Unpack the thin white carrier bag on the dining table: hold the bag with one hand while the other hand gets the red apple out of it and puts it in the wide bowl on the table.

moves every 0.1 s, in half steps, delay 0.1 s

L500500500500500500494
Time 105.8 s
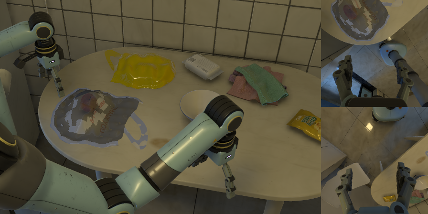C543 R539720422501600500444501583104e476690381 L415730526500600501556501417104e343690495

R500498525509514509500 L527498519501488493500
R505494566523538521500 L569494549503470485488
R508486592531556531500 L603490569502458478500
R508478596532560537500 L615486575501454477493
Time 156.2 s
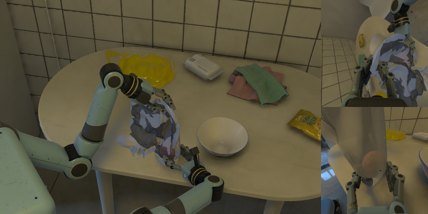C543 R517797510447522582584500554060e493760410 L511739512579561510444578472001e434773480

hold
R497500499
hold
hold
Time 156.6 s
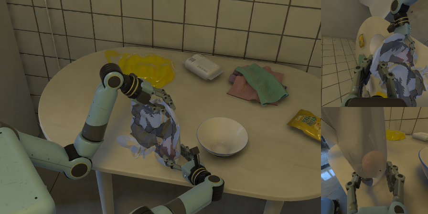C543 R517797510447522582584500554060e493760411 L511739512579561510444578472001e434773480

hold
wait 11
R500500500500500500518
L497496499
L497492499
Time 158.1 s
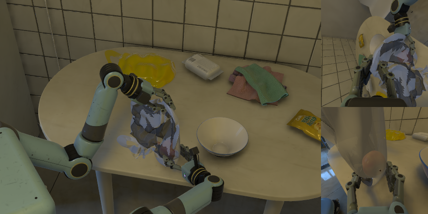C543 R517797510447522582584500554060e493760411 L511739512579561510444578472001e434773480

R496500500 L500486500
R491500500 L500478500
R491500500 L499474498
L499470498
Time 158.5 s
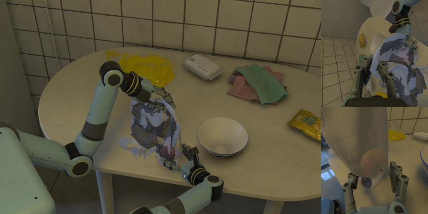C543 R516797510447522582584500554078e492761410 L511737512579561510444578472001e435771481

R498498501 L499478498
hold
hold
hold
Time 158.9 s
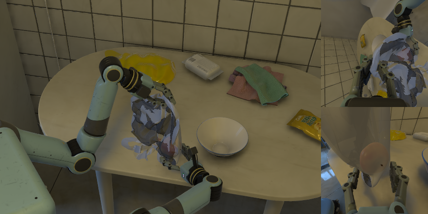C543 R516797511447522582584500554078e492761411 L511733512579561510444578472001e437768482

hold
hold
hold
hold
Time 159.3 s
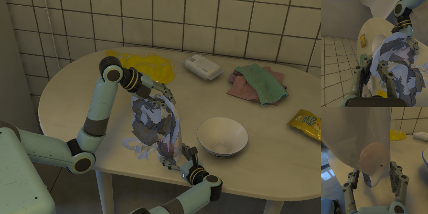C543 R516797511447522582584500554078e492761411 L511733512579561510444578472001e437769482

hold
R499498498500500500484
L500494500
R497500499500500500470 L500490500
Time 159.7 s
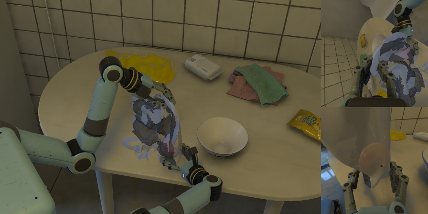C543 R516797511447522582584500554077e491761410 L511733512579561510444578472001e437769482

R497500499 L497488499
L497490499
L497492499
hold
